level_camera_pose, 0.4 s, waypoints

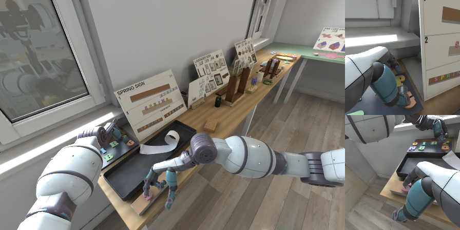R -74 580 275, -28 73 -63, -83 14 54, 54, tips 21 6 153, 23 108 155, 8 55 93. L -284 592 609, 45 82 36, 64 -2 -77, 25, tips 24 -27 133, 25 -89 136, 9 -54 93. Base. Camera 633, -2 60 80, 100 3 0
R481645319472573437417514554054t500500500i500500500m500500500 L429648402545582536564498423025t500500500i500500500m500500500 B500500500

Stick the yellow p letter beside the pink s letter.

R482646319473573437417515553056i497503499 L426651405544582536565499424025m500500499
